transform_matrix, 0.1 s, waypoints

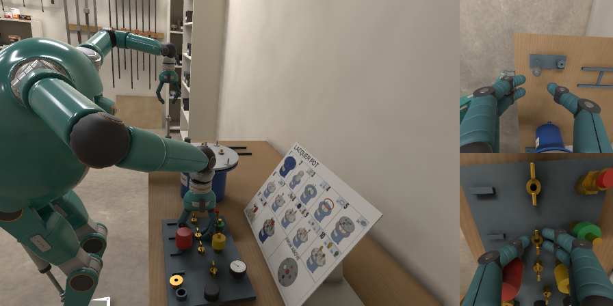R 432 -343 29, 1 0 -100, 100 0 1, 18, tips 0 -18 145, 12 17 147, -12 17 147. L 395 423 248, 1 0 -100, 100 -1 1, 34, tips 0 26 145, 12 -25 147, -12 -25 146. Base. Camera 296 -1024 561, 27 89 -37, 96 -26 9
right matrix: 0.002 1.000 0.010 0.432 1.000 -0.002 -0.001 -0.343 -0.001 0.010 -1.000 0.029; gripper: 0.018; thumb: 0.000 -0.018 0.145; index: 0.012 0.017 0.147; middle: -0.012 0.017 0.147
left matrix: 0.015 1.000 0.008 0.395 1.000 -0.015 0.001 0.423 0.001 0.008 -1.000 0.248; gripper: 0.034; thumb: 0.000 0.026 0.145; index: 0.012 -0.025 0.147; middle: -0.012 -0.025 0.146
base: 0.000 0.000 0.000

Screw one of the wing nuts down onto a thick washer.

right matrix: 0.002 1.000 0.009 0.432 1.000 -0.002 -0.002 -0.343 -0.001 0.009 -1.000 0.029; gripper: 0.012; thumb: 0.000 -0.016 0.145; index: 0.012 0.014 0.147; middle: -0.012 0.014 0.147
left matrix: 0.014 1.000 0.008 0.394 1.000 -0.014 0.001 0.424 0.001 0.008 -1.000 0.248; thumb: 0.000 0.026 0.146; index: 0.012 -0.025 0.146
